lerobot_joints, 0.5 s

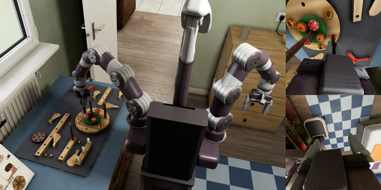R joints 50 0 6 127 1 48 -51, 235 -375 311, 0 0 -100, 0 -100 0, 94. L joints 65 41 13 92 -2 33 90, 243 605 117, 0 0 -100, 44 90 0, 13. Torso joints 666. Base. Camera -796 50 1166, 75 13 -65, 21 -98 5
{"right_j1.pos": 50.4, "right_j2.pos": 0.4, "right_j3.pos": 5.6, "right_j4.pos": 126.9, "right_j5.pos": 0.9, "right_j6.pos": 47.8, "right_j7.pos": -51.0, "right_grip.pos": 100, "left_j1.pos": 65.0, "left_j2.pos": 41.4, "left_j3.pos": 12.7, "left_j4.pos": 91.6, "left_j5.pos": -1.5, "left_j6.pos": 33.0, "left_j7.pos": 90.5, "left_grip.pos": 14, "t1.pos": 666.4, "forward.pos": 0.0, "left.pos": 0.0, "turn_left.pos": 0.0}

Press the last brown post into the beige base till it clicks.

{"right_j1.pos": 50.4, "right_j2.pos": 0.4, "right_j3.pos": 5.6, "right_j4.pos": 126.9, "right_j5.pos": 0.9, "right_j6.pos": 47.8, "right_j7.pos": -51.0, "right_grip.pos": 100, "left_j1.pos": 65.0, "left_j2.pos": 41.1, "left_j3.pos": 12.8, "left_j4.pos": 92.0, "left_j5.pos": -1.4, "left_j6.pos": 33.0, "left_j7.pos": 90.3, "left_grip.pos": 32, "t1.pos": 666.5, "forward.pos": -0.2, "left.pos": 0.0, "turn_left.pos": 0.0}
